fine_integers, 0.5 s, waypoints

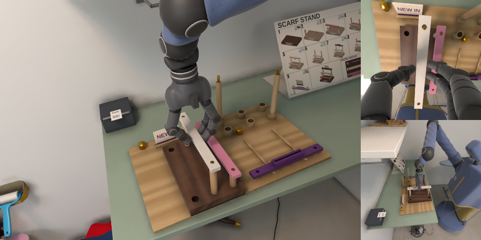R 583 126 161, 2 -4 -100, 16 -99 4, 25, tips 0 -24 176, 15 23 178, -15 23 178. Base. Camera 90 203 607, 78 -7 -62, -19 -97 -12
58326,12634,16080,30907,2508,240,2454,0,-2385,17604,1517,2326,17801,-1517,2313,17780,0,0,0

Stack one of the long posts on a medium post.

58564,11956,19114,30908,2507,248,3006,0,-2697,17611,1517,2520,17806,-1517,2507,17785,-29,-20,1
